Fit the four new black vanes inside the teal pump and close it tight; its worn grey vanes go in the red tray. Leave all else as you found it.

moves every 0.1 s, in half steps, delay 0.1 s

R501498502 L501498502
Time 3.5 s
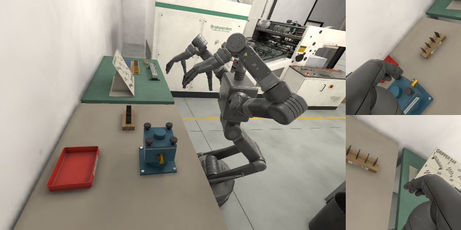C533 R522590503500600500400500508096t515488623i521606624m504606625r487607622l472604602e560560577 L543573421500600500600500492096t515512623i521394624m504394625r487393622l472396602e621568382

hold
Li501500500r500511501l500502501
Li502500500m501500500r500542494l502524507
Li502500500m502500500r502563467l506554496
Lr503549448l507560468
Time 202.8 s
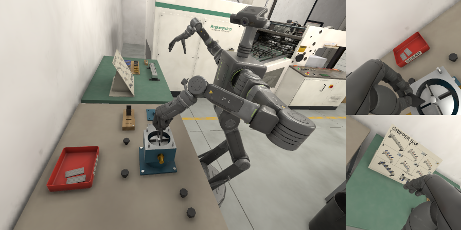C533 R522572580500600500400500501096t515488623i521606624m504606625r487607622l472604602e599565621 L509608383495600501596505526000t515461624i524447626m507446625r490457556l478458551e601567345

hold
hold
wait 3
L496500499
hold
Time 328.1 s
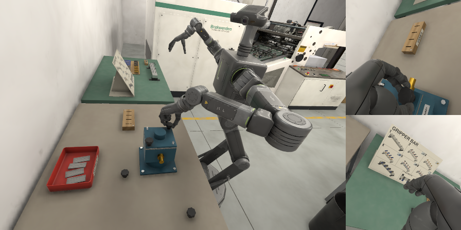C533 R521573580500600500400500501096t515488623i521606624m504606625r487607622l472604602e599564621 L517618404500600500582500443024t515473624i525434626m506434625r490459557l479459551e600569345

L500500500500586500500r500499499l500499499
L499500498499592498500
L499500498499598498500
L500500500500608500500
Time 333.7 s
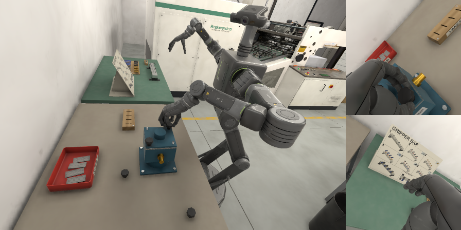C533 R521573580500600500400500501096t515488623i521606624m504606625r487607622l472604602e599564621 L517619405500600499600500491024t516472624i524435625m506434625r490459557l479459552e595566345

L499498498502582499500
L499500498502582499500
L499498498502584499500
L497498499502584499500
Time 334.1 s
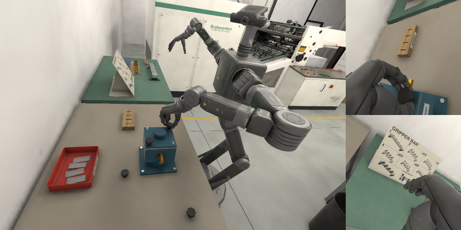C533 R521573580500600500400500501096t515488623i521606624m504606625r487607622l472604602e599564621 L517619404500600499576500435024t515472624i524435625m506433625r490458556l478458551e600569345

L497500497501588497500
L497498499501596497500
L497498499501604497500
L497500499501612497500e397462526
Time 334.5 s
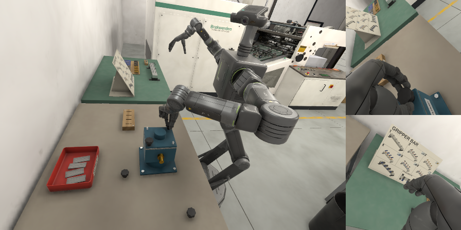C533 R522573580500600500400500501096t515488623i521606624m504606625r487607622l472604602e599564621 L517619404500600499517499401024t515472624i524435625m506433625r490458556l478458551e589564346

L498498501501618497500
L498498501499618498500
L498498501499620498500e400480548
L501498502499620498500e411476551
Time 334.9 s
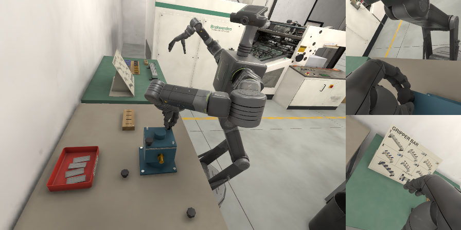C533 R521573580500600500400500501096t515488623i521606624m504606625r487607622l472604602e599564621 L517619404499600500436499424024t515472624i524435625m506433625r490458556l478458551e568558352

L501500502499620498500e424474551
L501498502499620498500
L501498502499610498500t500485496i498508498m500507498r500499500e452484540
L501498502499572498500t500496499i500502499m500502499r500499500
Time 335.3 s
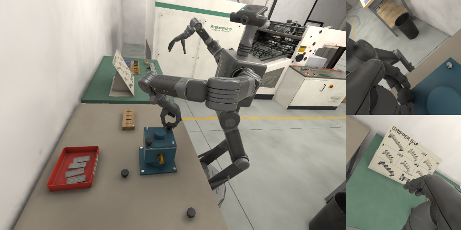C533 R521573580500600500400500501096t515488623i521606624m504606625r487607622l472604602e599564621 L517619404500600500400500501024t515473624i524435625m506433625r490458556l478458551e552553362

L503498501499532498500t500501500i500499500m500499500r500501500
L503498501500506500500t499501500i500499500m500499500r500501500
L502498499498482501500t499501500i500498500m500498500
L502500499500438500500t499502500i500498500m500497500
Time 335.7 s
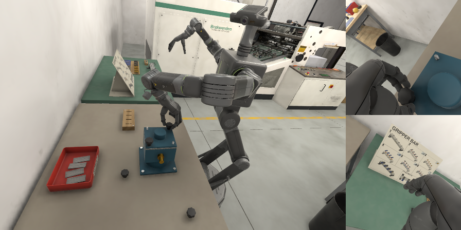C533 R521573580500600500400500501096t515488623i521606624m504606625r487607622l472604602e599564621 L517619404500600500402500522028t516475625i525433625m506432625r490458556l478458551e548552365

L500500500500400500500t499504500i500495500m500495500r500500502l500501501e537510470
L501498497500382500500t500504500m500497500l501503503
L501498497500380500500t500502500i499497500r500501506l501502505
L501498497502380499500r500501504e581514451
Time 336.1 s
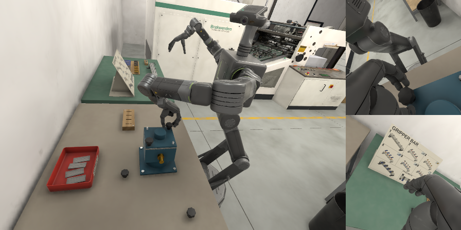C533 R521573580500600500400500501096t515488623i521606624m504606625r487607622l472604602e599564621 L517619404500600499412500452036t515479625i525428625m506428625r490459558l478461553e555554360

L501498497501380502500
L502498499501380502500r500500502l500499503
L502498499501380502500l500500504
L500498500501388502500r500500502l500500503
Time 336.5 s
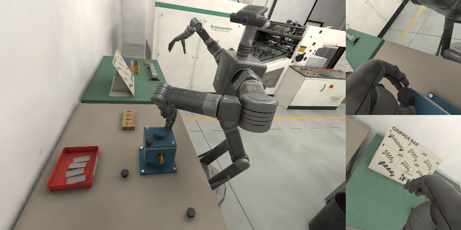C533 R521573580500600500400500501096t515488623i521606624m504606625r487607622l472604602e599564621 L517619404501600499483499401037t515479625i524428625m506428625r490460562l478460557e574559350

L501498502503394501500r500500502
L501498502503402501500r500500502
L498498501500410500500r500500502
L498498501500414500500
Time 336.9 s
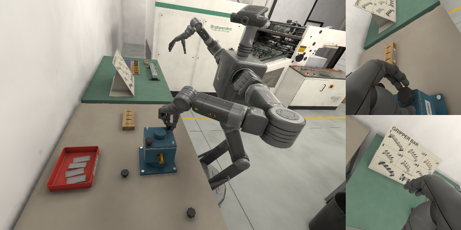C533 R522572579500600500400500501096t515488623i521606624m504606625r487607622l472604602e599564621 L517619404500600500557500418037t515479625i524428625m506428625r490460565l478461559e594566345

L499500503500416500500
L498500501500416500500
L498500501500416500500
L497498499500414500500
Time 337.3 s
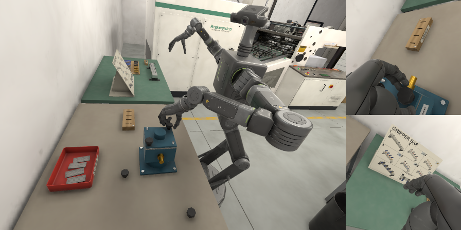C533 R522572580500600500400500501096t515488623i521606624m504606625r487607622l472604602e599564621 L518619404500600500594500466037t515479625i524428625m506428625r490460566l478461559e600568345

L496498499500414500500
Re501500502 L496500499500412500500e419466509
L496500501500404500500
L496498499500396500500
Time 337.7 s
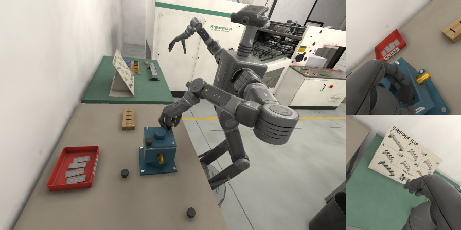C533 R522572580500600500400500501096t515488623i521606624m504606625r487607622l472604602e599564621 L518619404500600501595500530037t515479625i524428625m506428625r490460566l478461559e589564346

L497500499499388498500e364452549
L497500499499382498500t500496500i500503500m500502500
L498500501497380499500t500494500i500505500m500505500e386474565
L500500500499388496500i500505500e415460562
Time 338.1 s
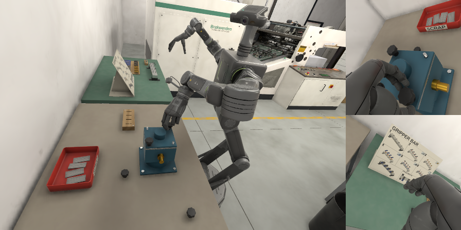C533 R521573580500600500400500501096t515488623i521606624m504606625r487607622l472604602e599564621 L517619404499600501542499591033t515477625i524429626m506429625r490460566l478461559e563555355

L500498500499428496500t500495500i500505500m500505500
Lt501499500i500501500m501500500
L503498497t502491498i499504499m500504499r500500499l501500499
L503498497500500500500t502483495i499508498m500508497r500500497l501500497
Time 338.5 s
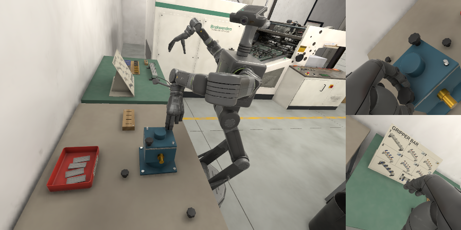C533 R521573580500600500400500501096t515488623i521606624m504606625r487607622l472604602e599564621 L517619405500600500500500600028t514474625i524433626m506431626r490460566l478461559e551550364

Lt502481494i499509497m499509496
Lt502480494i499509497r500500497l501500497
L501498497500508500500t502480494i498510497m500508497r500500497
L501498497500546500500l500500498
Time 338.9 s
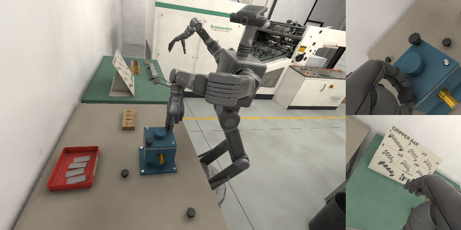C533 R521573580500600500400500501096t515488623i521606624m504606625r487607622l472604602e599564621 L517619405500600500501500600024t515473624i524434625m506433625r490460562l479461556e551550364

L501498497500588500500r500500497l500500498
L501498497500610500500e585514444
L501500497500614500500r500499497l500499498
L499500498500610500500
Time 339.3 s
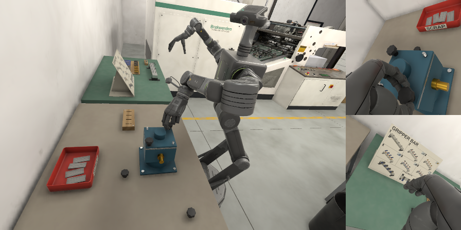C533 R521573580500600500400500501096t515488623i521606624m504606625r487607622l472604602e599564621 L517619405500600500561500579024t515473624i523433625m506433625r490460559l479460554e562552356

L499498498500604500500
L499498498500598500500r499499499l500499499
L500500500503592501500
L500500500503588501500
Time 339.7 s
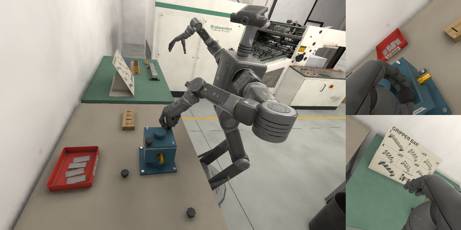C533 R521573580500600500400500501096t515488623i521606624m504606625r487607622l472604602e599564621 L517619404501600499599500515024t516472624i524433625m506433625r490459557l478459552e588563346

L500498500502586499500t500480494r500499499l500499499
L498498501502584499500
L498500501502582499500
L498500501500582500500
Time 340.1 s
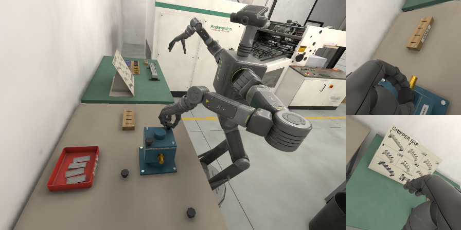C533 R521572580500600500400500501096t515488623i521606624m504606625r487607622l472604602e599564621 L517619404500600500592499460024t515472624i524433625m506433625r490458556l478458551e600569345

L498500501500584500500
L498500501500590500500
L500500500500596500500
L500500500500602500500e423464514
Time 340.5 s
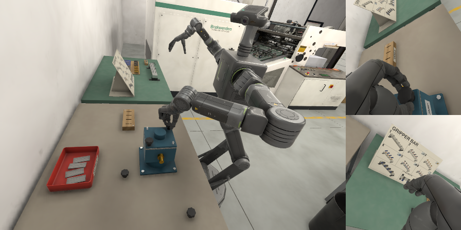C533 R522572579500600500400500501096t515488623i521606624m504606625r487607622l472604602e599564621 L517619404500600500543499410024t515472624i524433625m506433625r490458556l478458551e594566345

L500500500500608500500
L500498500500612500500
L501500502500616500500
L501500502500614500500e399470546
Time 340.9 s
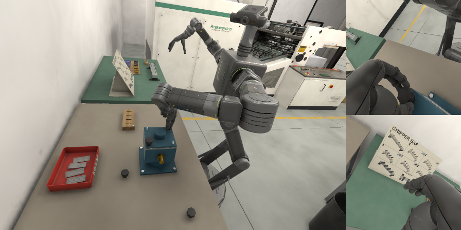C533 R521573580500600500400500501096t515488623i521606624m504606625r487607622l472604602e599564621 L517619404500600500463500407024t514472624i523433625m506433625r490458556l478458551e575559349

L501498502500614500500
L503498501498614501500
L503500501498614501500e433478548
L502500499497594499500t501489497i500505498m500505498
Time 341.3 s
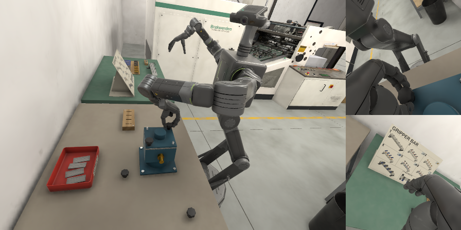C533 R521573580500600500400500501096t515488623i521606624m504606625r487607622l472604602e599564621 L517619404500600500406500466024t515472624i523433625m506433625r490458556l478458551e556554359

L502498499498556501500t500499500i500501500m500501500
Lt499501500i500499500m500499500
L503498497500498500500t499501500i499499500m500498500
L501500497500470500500t499501500i500498500m500497500
